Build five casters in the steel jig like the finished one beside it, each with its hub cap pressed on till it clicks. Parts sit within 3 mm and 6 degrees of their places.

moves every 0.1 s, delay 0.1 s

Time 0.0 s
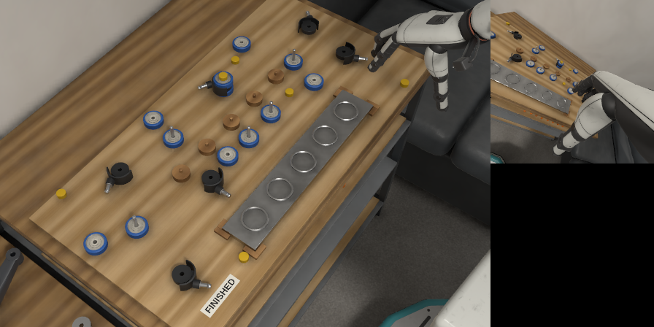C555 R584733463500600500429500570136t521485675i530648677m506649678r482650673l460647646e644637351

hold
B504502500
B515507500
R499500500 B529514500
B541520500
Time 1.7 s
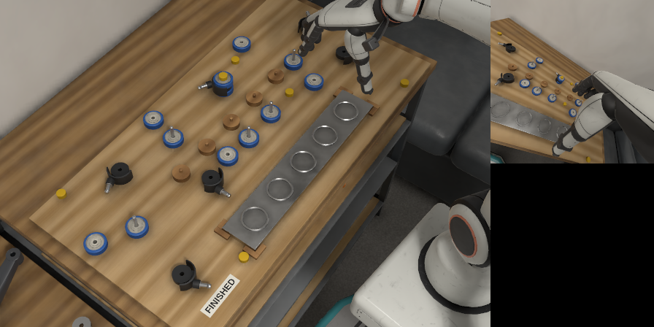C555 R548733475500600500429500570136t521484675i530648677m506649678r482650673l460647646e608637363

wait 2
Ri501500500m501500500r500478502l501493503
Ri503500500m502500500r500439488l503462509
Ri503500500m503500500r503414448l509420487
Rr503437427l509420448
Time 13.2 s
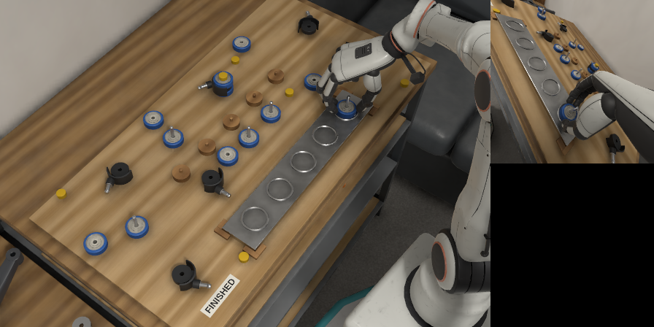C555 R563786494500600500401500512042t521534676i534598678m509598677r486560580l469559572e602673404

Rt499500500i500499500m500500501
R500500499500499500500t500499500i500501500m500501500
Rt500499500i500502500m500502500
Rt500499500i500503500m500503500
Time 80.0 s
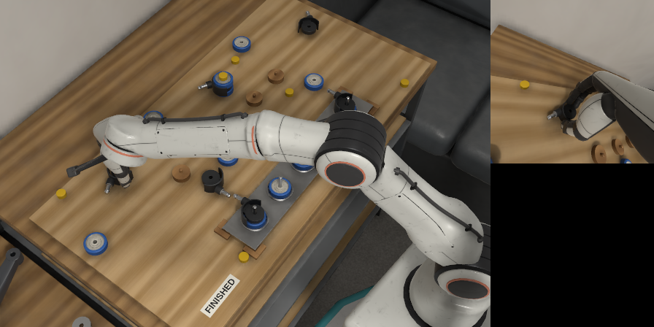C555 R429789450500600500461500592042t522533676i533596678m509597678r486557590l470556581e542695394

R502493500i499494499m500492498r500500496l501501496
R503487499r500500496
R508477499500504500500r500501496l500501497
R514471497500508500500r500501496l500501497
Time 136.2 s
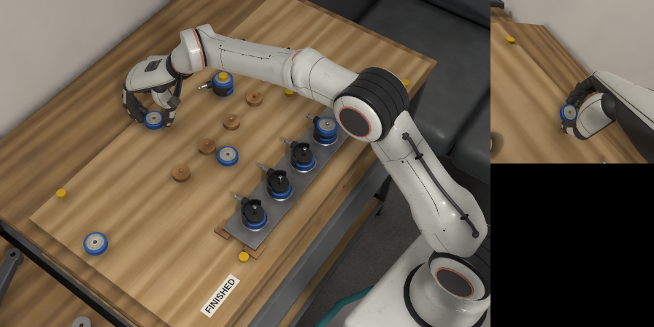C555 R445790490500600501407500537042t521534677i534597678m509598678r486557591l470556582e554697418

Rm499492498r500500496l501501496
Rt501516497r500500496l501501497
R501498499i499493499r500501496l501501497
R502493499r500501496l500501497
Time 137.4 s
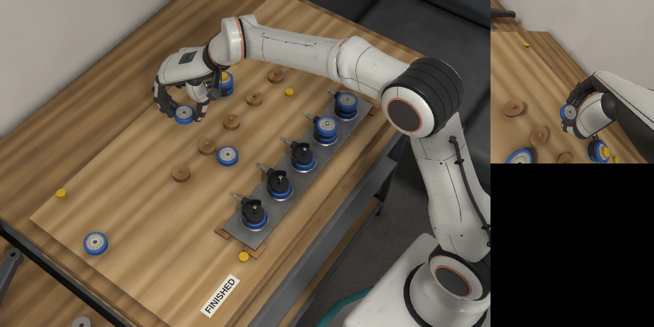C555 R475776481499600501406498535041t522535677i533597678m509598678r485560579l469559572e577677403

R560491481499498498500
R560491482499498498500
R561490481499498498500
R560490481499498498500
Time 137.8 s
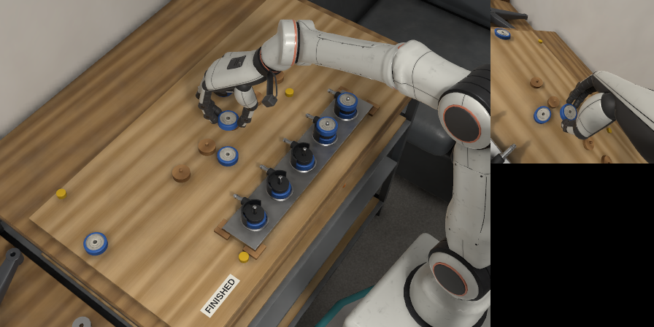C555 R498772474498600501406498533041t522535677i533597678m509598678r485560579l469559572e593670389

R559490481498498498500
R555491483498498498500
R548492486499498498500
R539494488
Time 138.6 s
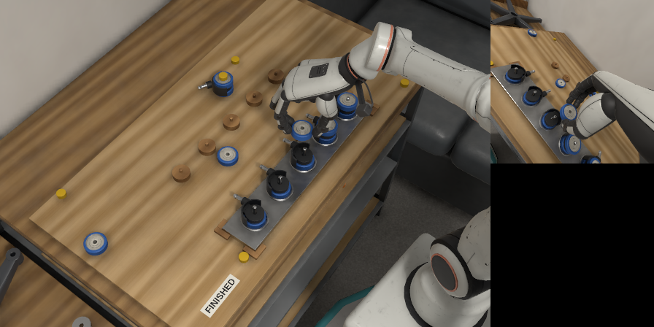C555 R534766462499600501404499530041t522535677i533597678m509598678r485560579l469559572e607669367

Rt500515496r500501500
hold
hold
hold
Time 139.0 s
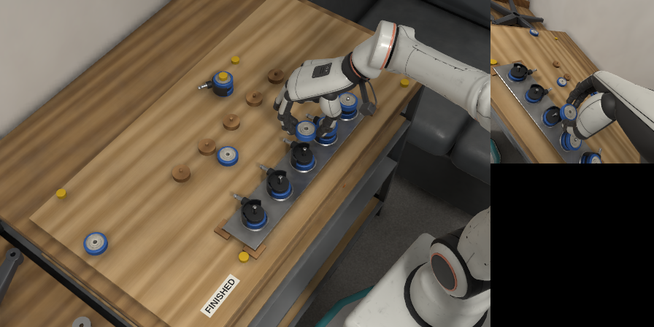C555 R535767462500600500404500529041t521535676i533597678m509598678r486561580l469559572e607669368

hold
hold
R500500500
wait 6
R501501498
R500502495
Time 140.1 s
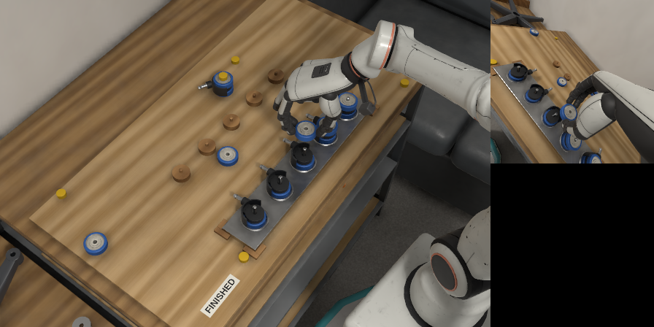C555 R535767462500600500404500529041t521535676i533597678m509598678r486561580l469559572e607669368

R500504492
R500505490
R500506490
R500508491
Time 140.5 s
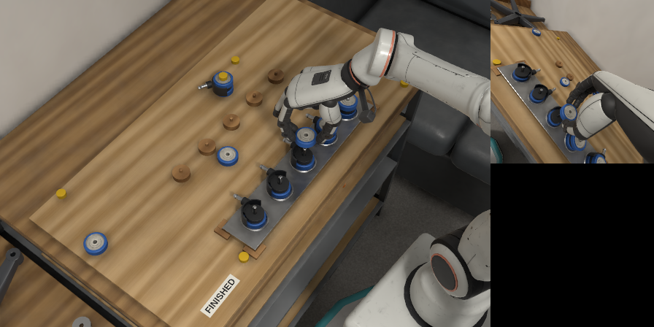C555 R534770457500600500404500529041t521535676i533597678m509598678r486561580l469559572e608669365

R500509495
R501510498
R501508500
R500507500
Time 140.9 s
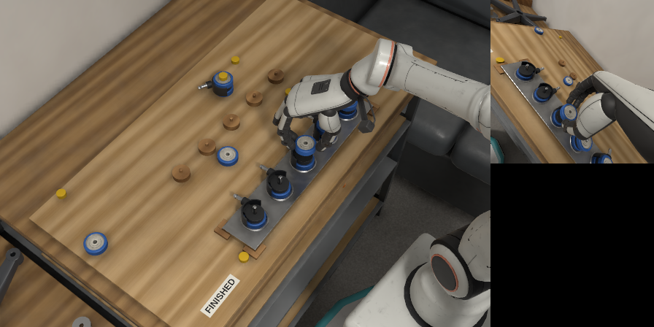C555 R535773456500600500404500529041t521535676i533597678m509598678r486561580l469559572e608669366

R500505499
hold
R501500500
hold
hold
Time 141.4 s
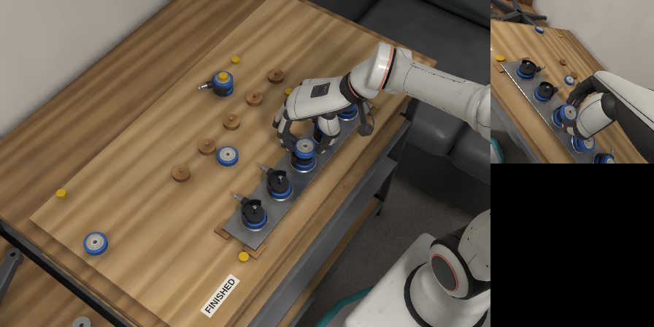C555 R535775456500600500404500529041t521535676i533597678m509598678r486561580l469559572e608669366

R500502500
R500504500
R500505500
R500506500t500511498i500495498m500494498
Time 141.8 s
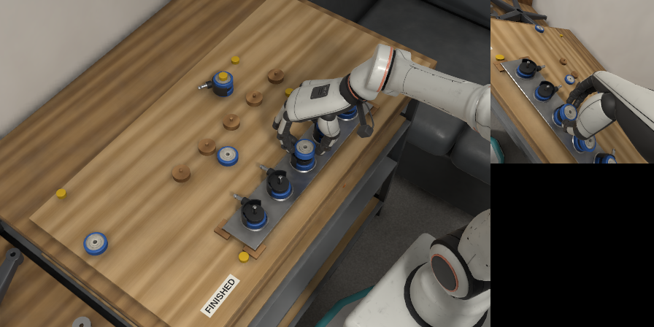C555 R534777456500600500404500529041t521535676i533597678m509598678r486561580l469559572e608669367

R500505500t500504500i500498500m500498500
R501503500t500499500i500501500m500501500
Rt500499500i500502500
Rt500499500i500502500m500502500
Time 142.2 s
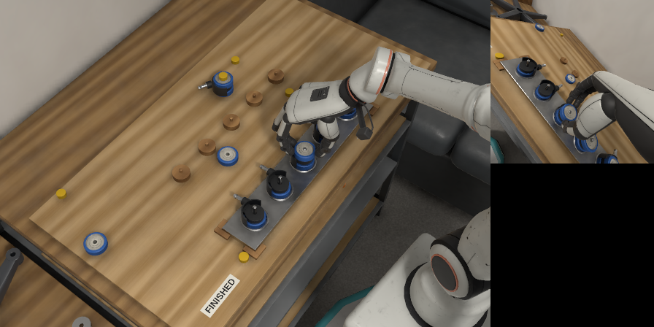C555 R534778456500600500404500529045t521532677i534598678m509599678r486561580l469559572e607669368

Rt500498499i500503500m500503500
Rt500495499i500506500m500507500r500499502l500499502
Rt500494500i500507500m500509500r500500505
Rt500496501m500505500r500498505l501497507
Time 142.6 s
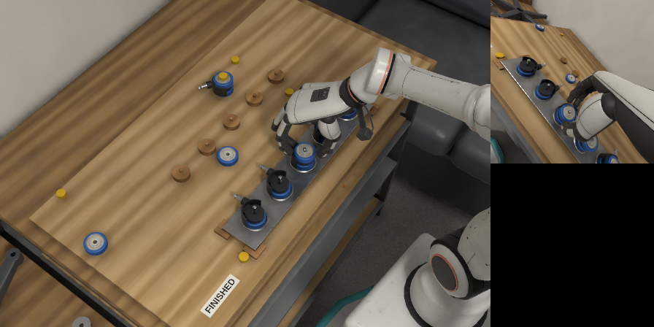C555 R535778456500600500404500529056t521528676i534605678m509606678r486560582l468558574e607669368

R500498500m500501500r500497509l501499504
R499494500501499500500t501500500l501498507
R497489500501497500500m500499500r500499507l501499506
R490483501500493500500r500500503l501499505
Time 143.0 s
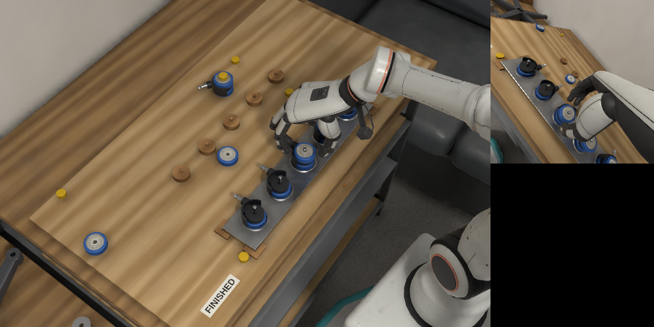C555 R534776456500600501404500527059t521526677i534607678m509607678r486557592l469555582e608669367

R480482503499488500500r500500502
R470488505499482500500
R463496506500477500500
R458504506500474501500
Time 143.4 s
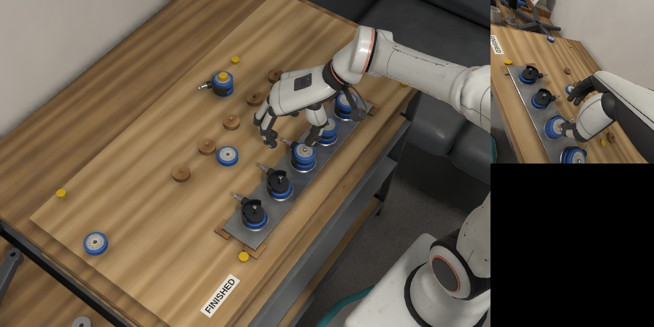C555 R522771458501600501400501501059t521526676i534607678m509607678r486557594l470555584e602668379

R458509506499474501500
R458511506499474501500
R460510506500475501500
R465509505500478501500
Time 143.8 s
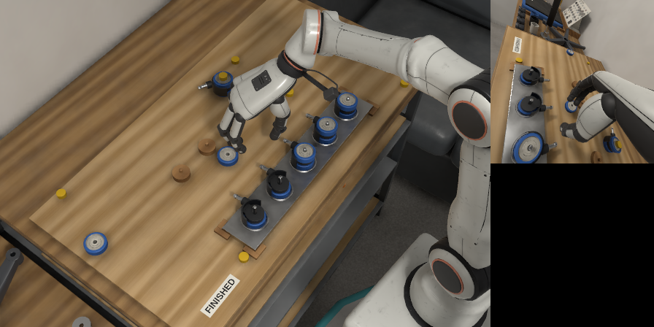C555 R501775461501600501409501458059t521526676i534607678m509607678r486557594l470555584e587673399

R470508504500482501500
R477506503500486501500
R483504502499489501500
R488502502499493501500
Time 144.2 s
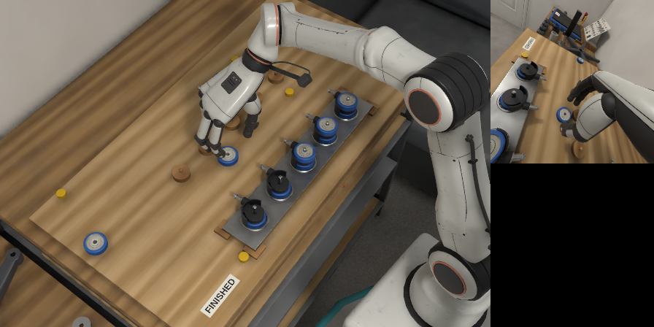C555 R491778462501600500420501440059t521526676i534607678m509607678r486557594l470555584e576680410

R494501501500496501500
R498500500
hold
R501499500
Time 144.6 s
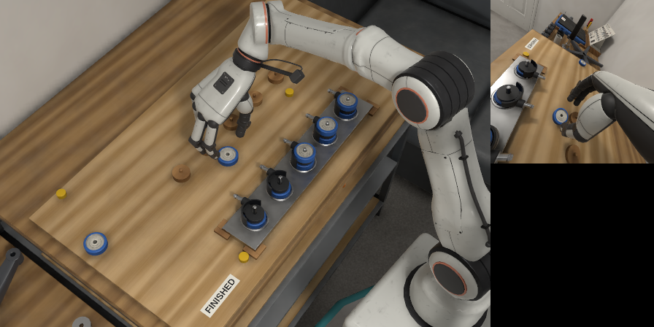C555 R490779463500600500422500438059t521526676i534607678m509607678r486557594l470555584e574681411

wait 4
R502498499
hold
R501499500
hold
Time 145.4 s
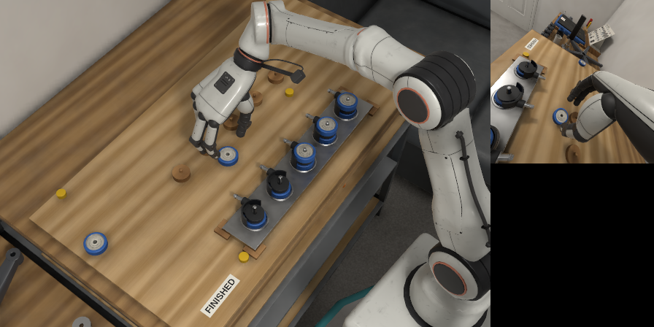C555 R490778463500600500421500438059t521526676i534607678m509607678r486557594l470555584e575681411

hold
R502502499
R503506499
R503513499
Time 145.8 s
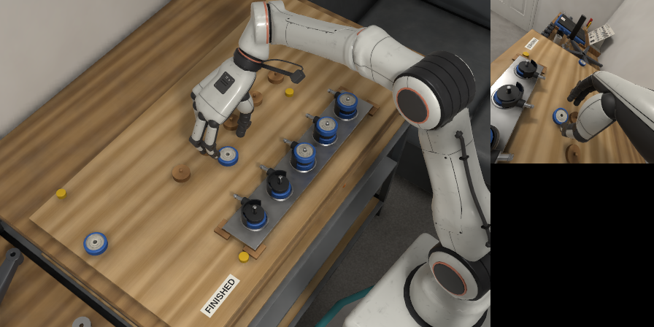C555 R491780463500600500421500438059t521526676i534607678m509607678r486557594l470555584e575681411

R503519499t500501500i500499500m500499500
R502520499t500505500i500495500m500495500
R501516499
R501511499t500504500i500495500m500495500
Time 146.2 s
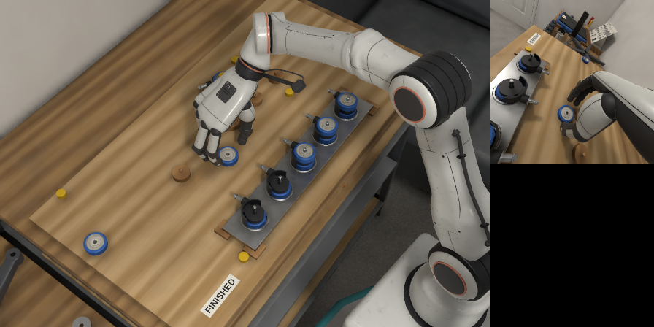C555 R491788462500600500421500438051t522530676i534602678m509603678r486557594l470555584e573682413

R501507499t500503500i500495500m500495500
Rt500503500i500495500m500495500
R501500500t500504500i500495500m500495500
Rt500499500i500495500m501500500
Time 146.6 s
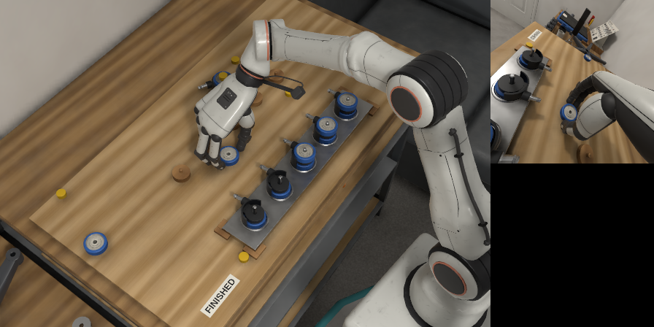C555 R491790462500600500421500438044t522532677i534597678m509598678r486557594l470555584e573683414

Rt500504499i500499499m500499499
Rt500510498i499497499m500496498r500501496l500501497
Rt501516497i499495499m499493498r500500496l501501496
Ri499494499r500500496
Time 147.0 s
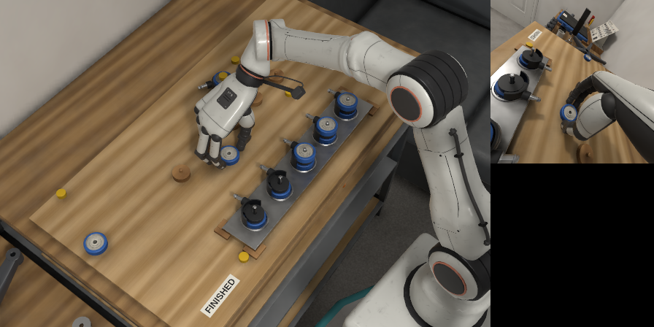C555 R491790462500600500421500438042t521533676i534597678m509597677r486558591l469556582e573683414

Rt501514497i499492498m500492498r500500496l501501497
Rr500500496l501501497
R501495500r500501496l501501497
R501489499r500501496l500501497
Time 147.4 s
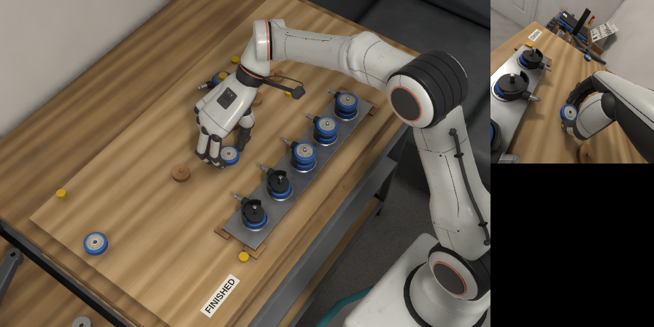C555 R491790462500600500421500438041t522534676i534596678m509597678r486558586l470557578e573683414

R505480496500503500500
R511471491500507500500t501515497r499501496l500501497
R521470485500513500500
R531475478500519500500r500501497l500501497
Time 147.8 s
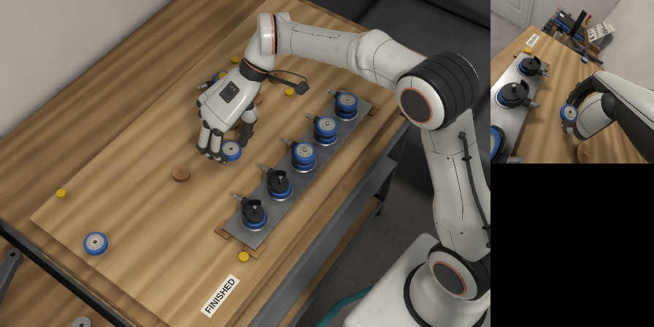C555 R494780460500600500417500444041t522534676i534596678m509597678r486559582l469559574e581676405

R536478474500523500500
R536479474500523500500r500502498
R533481476499521500500
R527485480499517499500
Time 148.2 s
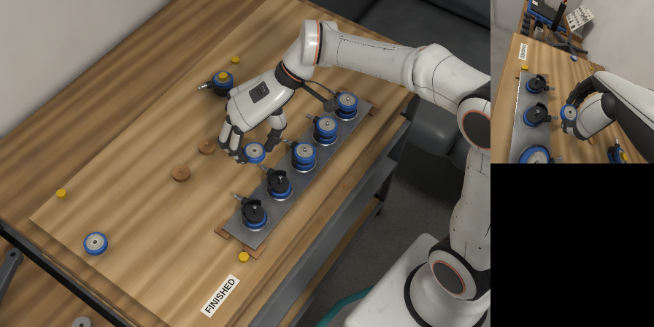C555 R511770448499600500402499480041t522534676i534596678m509597678r486560579l469559572e599668382

R521488485500513499500
R513492490500508499500
R507495495500504499500
R503498498
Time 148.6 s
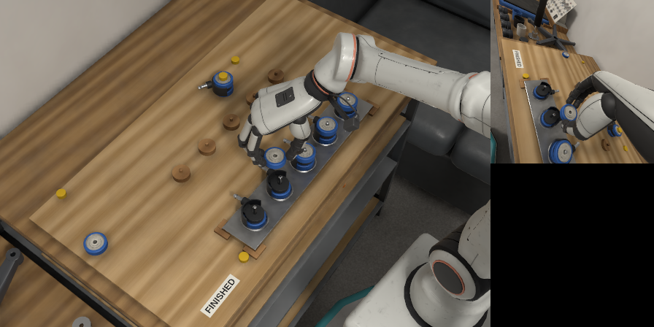C555 R517767443499600501400499494041t522534676i534596678m509597678r486561579l469559572e607668370

hold
hold
hold
hold
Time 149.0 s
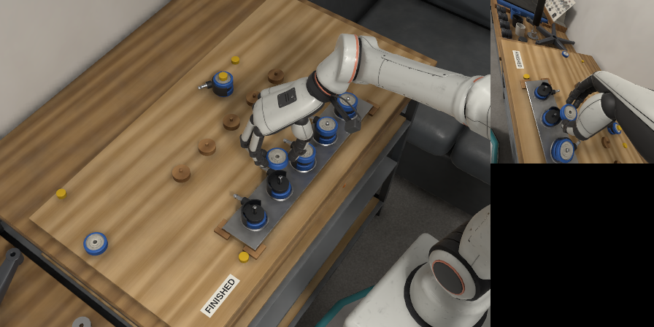C555 R518766443500600500400500494041t522534676i534596678m509597678r486561579l469559572e607668370

hold
hold
R501501498
R502502495
R504504492
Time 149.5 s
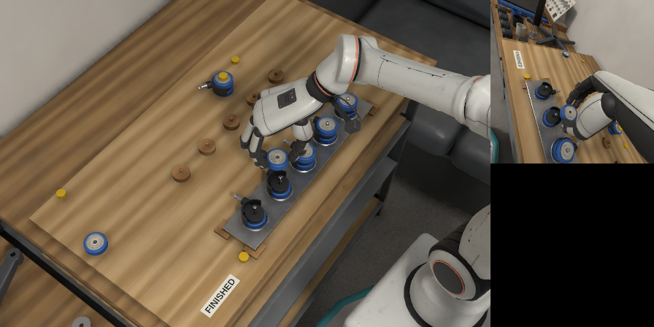C555 R518767441500600500400500494041t522534676i534596678m509597678r486561579l469559572e608668370

R504505491
R504507491
R503508492
R502509495
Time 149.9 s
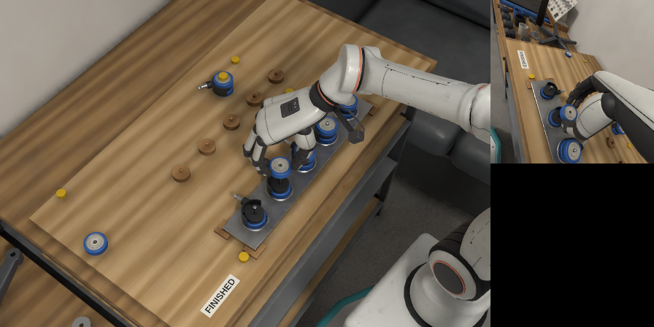C555 R519770438500600500400500494041t522534676i534596678m509597678r486561579l469559572e610669367

R501510498
R501510499499500500500
R501507499
R501504500
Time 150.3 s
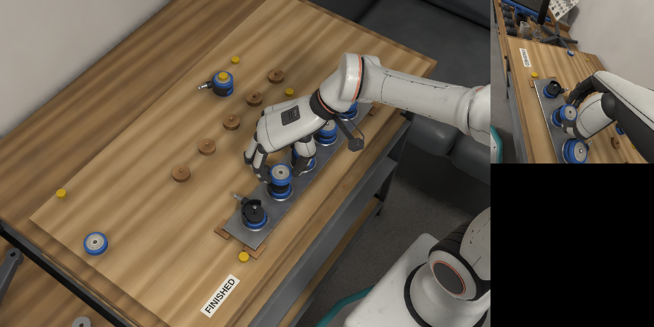C555 R520774437500600500400500494041t522534676i534596678m509597678r486561579l469559572e609669369

R500503500
hold
hold
hold
R501501500
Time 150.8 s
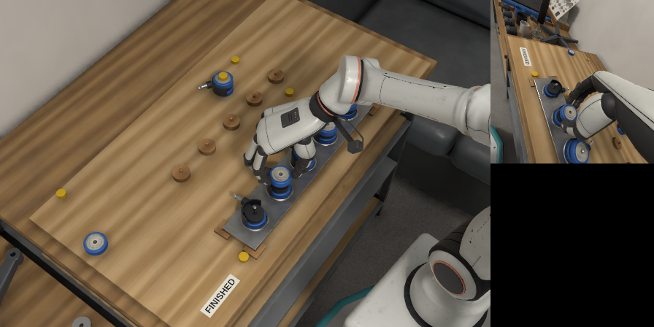C555 R520775437500600500400500494041t522534676i534596678m509597678r486561579l469559572e609669369

R501504500
R501506500
R500506500t500511498i499495499m500495498
R500505500t500504500i500498500m500498500
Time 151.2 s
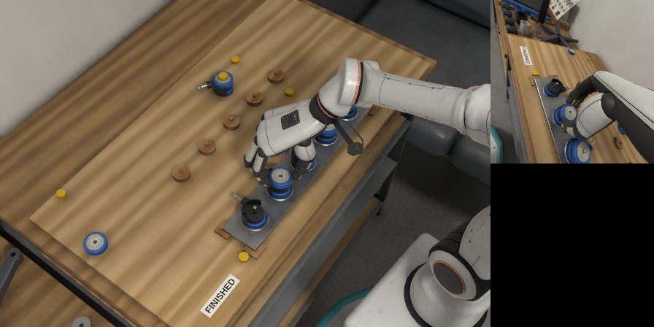C555 R520778437500600500400500494041t522533676i534596678m509597678r486561579l469559572e608668370

R501503500t500499500i500501500m500501500
R501501500t500499500i500501500
Rt500499500i500502500m500502500
Rt500498500i500503500m500503500
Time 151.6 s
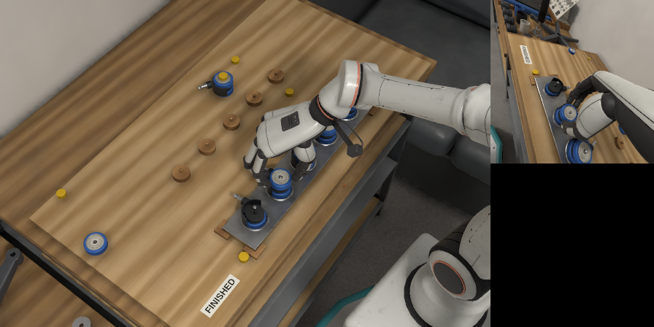C555 R520778437500600500400500494046t521531677i534598678m509598677r486561579l469559572e608668370

Rt500495500i500507500m500508501r500499502l500499502
Rt500494500i500508500m500510501r500496504
Rt500497500m500506500r500498509l501497507
Rm500501500r500499506l501498504
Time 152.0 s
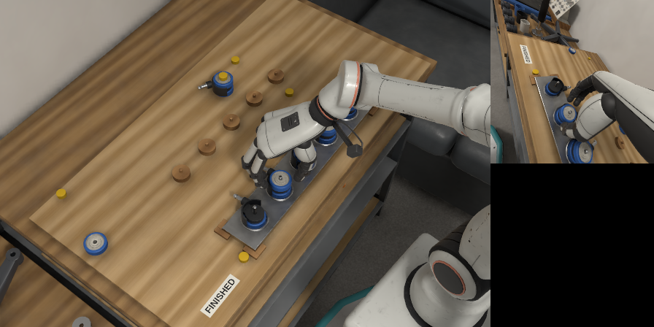C555 R520778437500600500400500494059t521526677i534606678m509608678r486557584l469557575e608668370

R500496500r500500504l501498507
R499491499r500500503l501499506
R492485497
R482482494500501500500r500500503
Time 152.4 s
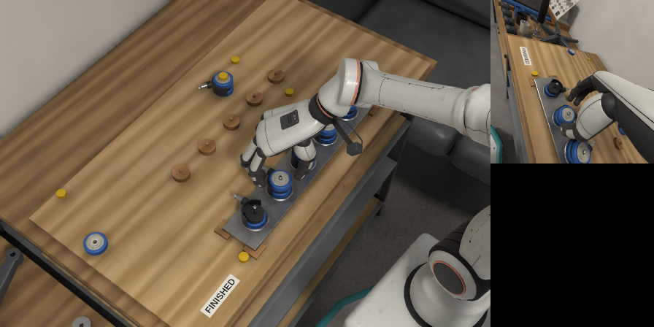C555 R517774436500600500400500494059t521526677i534607678m509607678r486558590l470555583e608669369

R468485490r500500503l500500501
R455493485r500500503l500500501
R446500482
R444504481500501501500
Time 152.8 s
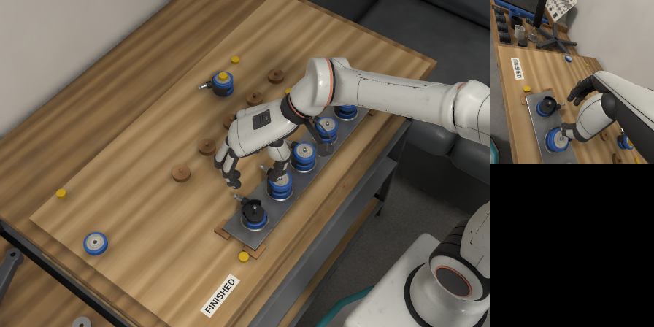C555 R500771431501600500400501495059t521526677i534607678m509607678r486557593l470555585e604668375

R443504481
R444504481
R444504481500501502500
R444505481
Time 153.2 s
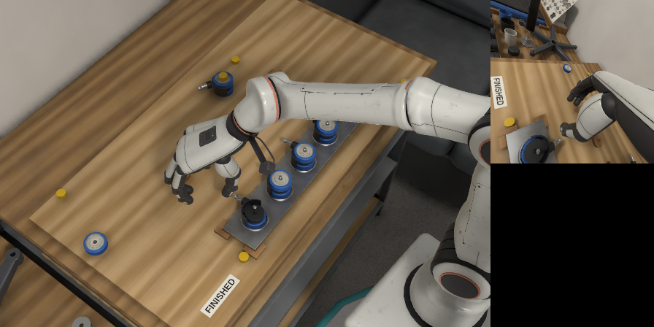C555 R474774423502600500400502496059t521526677i534607678m509607678r486557593l470555585e590670383

R443505481500501503500
R444504481
R445504481
R444504482500501502500
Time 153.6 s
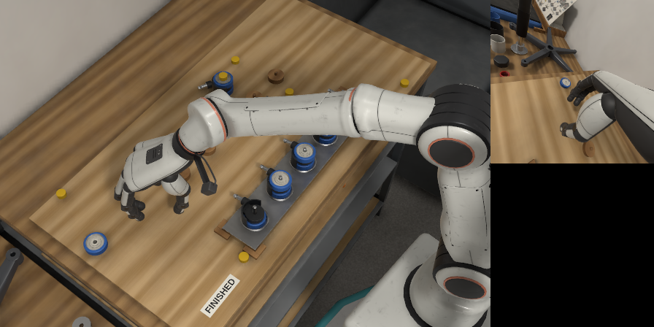C555 R446776413502600500400502497059t521526677i534607678m509607678r486557593l470555585e572675387

R448504483
R453503484500501502500
R461502487
R470502490
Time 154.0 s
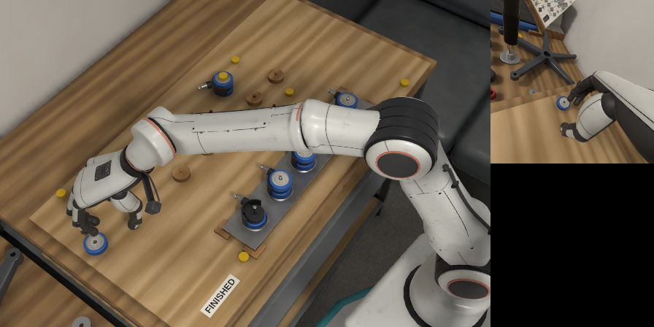C555 R428778407502600500400502498059t521526677i534607678m509607678r486557593l470555585e556683388

R479501494
R487500496
R495499499
R499499500
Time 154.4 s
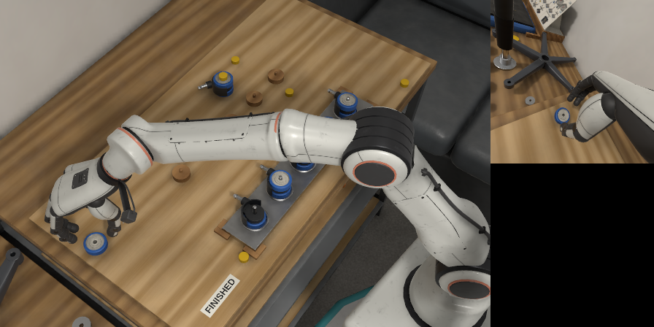C555 R421778405501600500400501498059t521526677i534607678m509607678r486557593l470555585e551687388

hold
hold
hold
hold
R502503501
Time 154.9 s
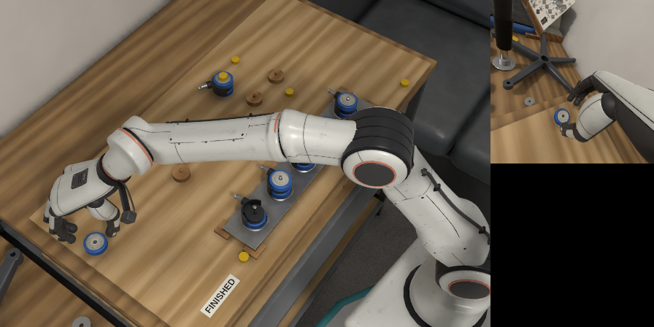C555 R420779405500600500400500498059t521526677i534607678m509607678r486557593l470555585e551687388

R502508501
R501516501
R501520501t500503500i500497500m500497500
R501518501t500505500i500495500m500495500
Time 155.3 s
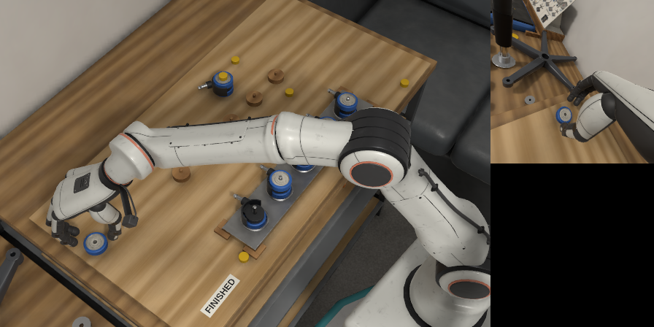C555 R421785405501600500400501498057t521527677i534606678m509606678r486557593l470555585e549688389

R501514500t500505500i500495500m500495500
R502509500t500504500i500495500m500494500
R502506500t500504500i500495500m500495500
R501501500500501501500t500504500i500495500m500494500
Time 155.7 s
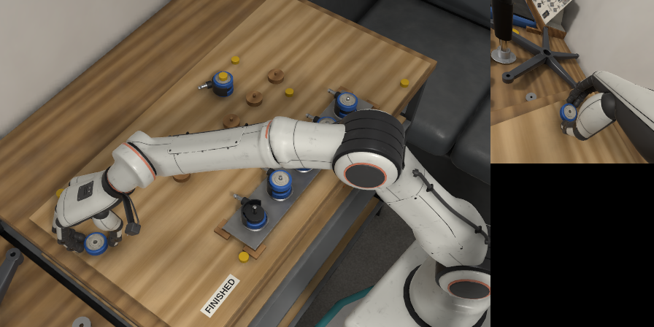C555 R421790405500600500400500499044t521533677i534599678m509598678r486557593l470555585e548689389

Rt500500499i500499500m500499500
Rt500505499i499498500m500497499r500500499l501500499
Rt501512498i499496499m500495498r500500496l501501496
Rt501516497i499494498m500494497
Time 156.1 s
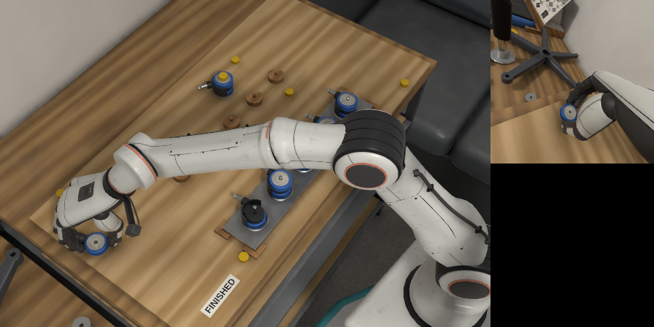C555 R421791405500600500400500499042t522534676i534598678m509597678r486557591l470556582e548689389

Ri499494498r500500496l501501496
Rt501515497i499492498m500492498r499500496l501501496
Rr499500496
R501498500r500501496l500501497
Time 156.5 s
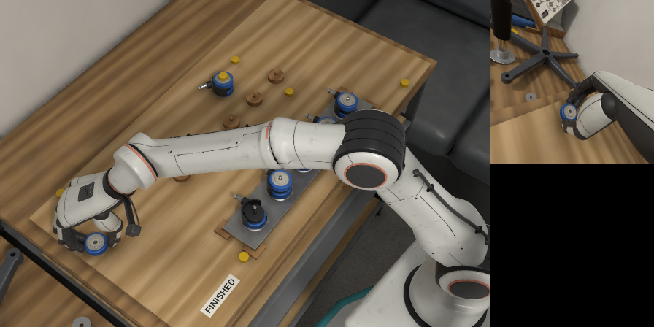C555 R421791405500600500400500499042t522534676i534598678m509597678r486557586l470557578e548689389

R503494500r500501496l500501497
R505488501
R511479502r500501497l500501497
R520474504500499500500
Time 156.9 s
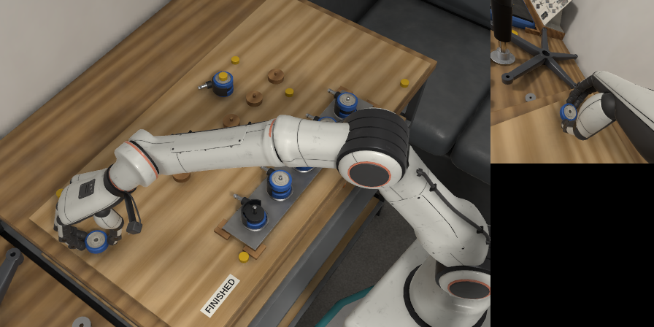C555 R423786406500600500400500499042t522534676i534598678m509597678r486558582l469558574e551687389

R535475507r499502498l500501498
R547482510
R554487512500499499500
R557489513r500502499
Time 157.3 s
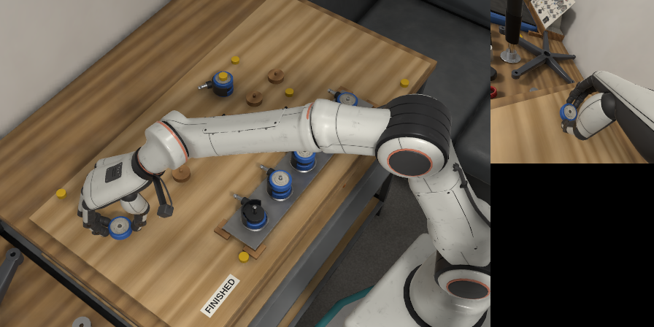C555 R441778410499600500400499498042t522534676i534598678m509597678r485560580l469559573e568676387

R558489513
R559489513500499498500
R558489512
R558490512499499498500
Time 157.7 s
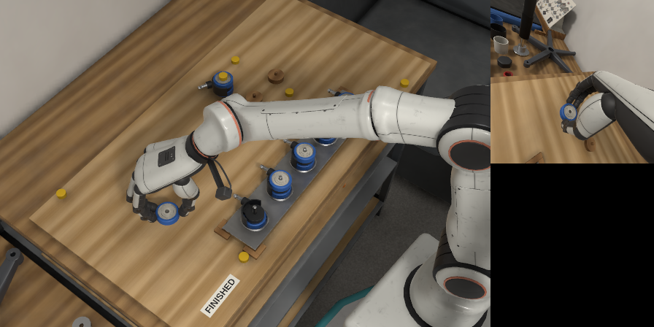C555 R466773415498600501400498497042t522534676i534598678m509597678r486561580l469559572e588670383

R558490513499499498500
R556490513500498498500
R551491511
R546492510
